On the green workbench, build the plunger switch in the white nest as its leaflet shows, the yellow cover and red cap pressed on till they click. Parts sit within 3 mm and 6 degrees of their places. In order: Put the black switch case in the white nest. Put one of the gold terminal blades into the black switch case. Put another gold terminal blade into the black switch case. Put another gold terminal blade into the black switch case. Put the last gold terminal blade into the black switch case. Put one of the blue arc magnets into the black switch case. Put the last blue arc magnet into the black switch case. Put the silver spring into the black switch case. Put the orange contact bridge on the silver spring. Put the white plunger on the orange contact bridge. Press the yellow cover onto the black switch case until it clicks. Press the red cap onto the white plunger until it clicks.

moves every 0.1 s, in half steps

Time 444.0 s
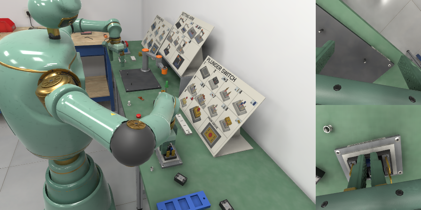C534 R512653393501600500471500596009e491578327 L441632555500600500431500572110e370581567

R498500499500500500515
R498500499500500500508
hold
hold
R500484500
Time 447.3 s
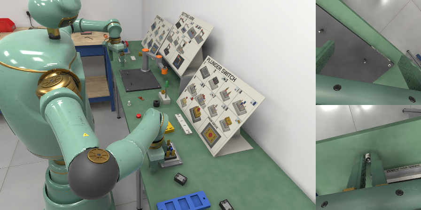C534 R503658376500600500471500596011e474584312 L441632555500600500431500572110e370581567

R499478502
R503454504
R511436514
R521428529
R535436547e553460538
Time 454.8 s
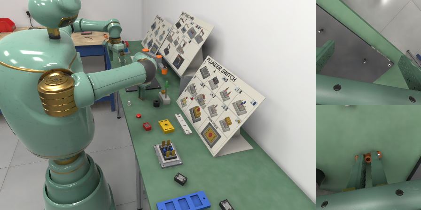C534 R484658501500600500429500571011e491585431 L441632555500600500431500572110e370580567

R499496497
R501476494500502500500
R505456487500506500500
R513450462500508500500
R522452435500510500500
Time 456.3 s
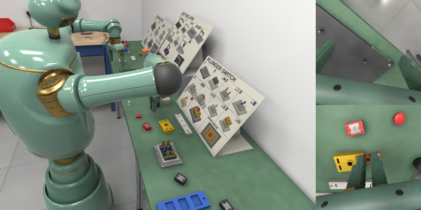C534 R502638443501600501450500587011e509565376 L441632555500600500431500572110e370580567

R533496403497510501500
R532496402500512500500
R532498400500512500500
R532500400497512501500
R532502402497512501500
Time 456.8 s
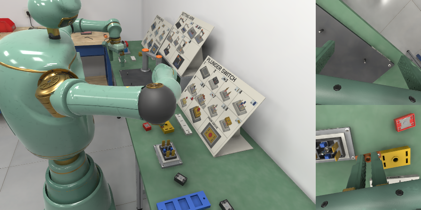C534 R511638416500600501460499592011e503567348 L441632555500600500431500572110e370580567

R531506403498512499500
R531508412498510499500
R524512425498510499500
R518518446498510499500
R511520465498510499500
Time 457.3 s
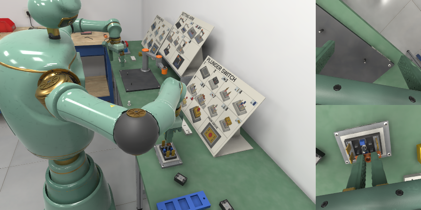C534 R517641396501600500469500595011e493572330 L441632555500600500431500572110e370580567

R506512483
R501504494
hold
hold
R500510500499500502500
R502522501500500504500
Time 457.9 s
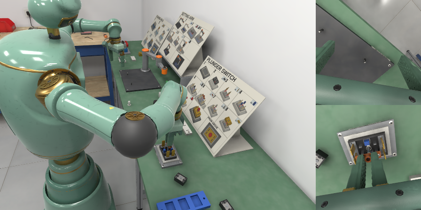C534 R518643395501600500471501596011e492574329 L441632555500600500431500572110e370580567

R502522501
R500514500
R498514499
R498516499
R500512500
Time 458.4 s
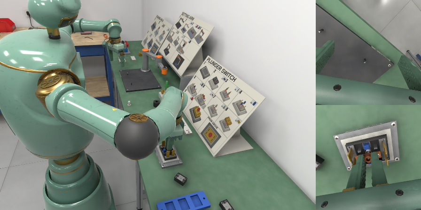C534 R518649395499600500471500596011e493576330 L441632555500600500431500572110e370580567

hold
hold
hold
hold
R500506500
R500512500
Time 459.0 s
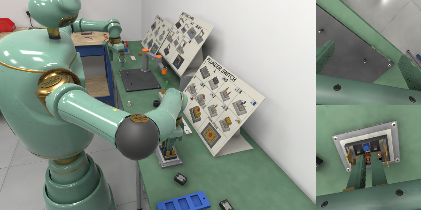C534 R518650395499600500471500596011e493576330 L441632555500600500431500572110e370580567

hold
R501504498500500500515
R500502500500500500508
hold
R498498499
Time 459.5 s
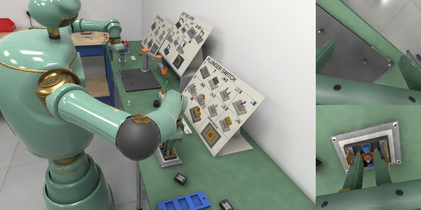C534 R518651395499600500471500596019e494577330 L441632555500600500431500572110e370580567

R498494499
R497472501
R495452506
R480454535
R461468568
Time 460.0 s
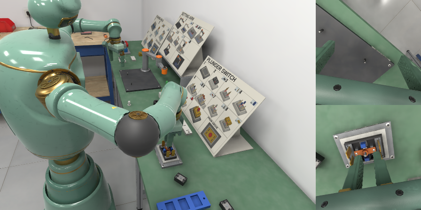C534 R516643398499600500471500596019e494573331 L441632555500600500431500572110e370580567

R451480583
R450488587
R450492587500500500500
R448494586500500500510
R449496588
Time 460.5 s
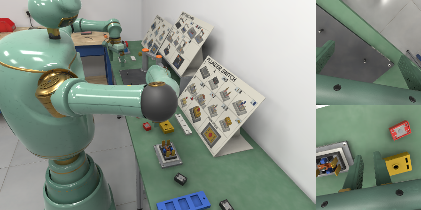C534 R504640420500600499471501596019e505566353 L441632555500600500431500572110e370580567

R448498590
R449500588
R449500588503500499500
R449502588
R448502590
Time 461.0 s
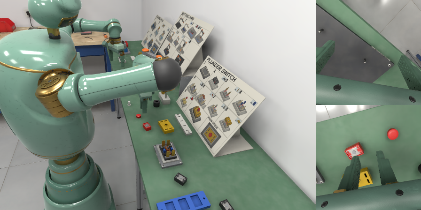C534 R490640444500600499471501596029e508562382 L441632555500600500431500572110e370580567

R448504590
R448506590
R449508588
R450510587
R456514579
